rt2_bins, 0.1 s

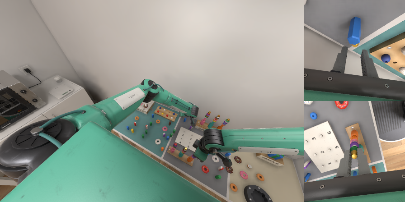R 383 -103 173, 0 0 -100, -98 17 0, 13. L 705 48 38, 40 25 -88, -53 85 -1, 28. Base. Camera 125 38 792, 58 33 -75, 49 -87 0

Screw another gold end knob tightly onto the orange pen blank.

0 128 128 128 128 128 86 236 128 128 128 128 128 128 190 128 128 128
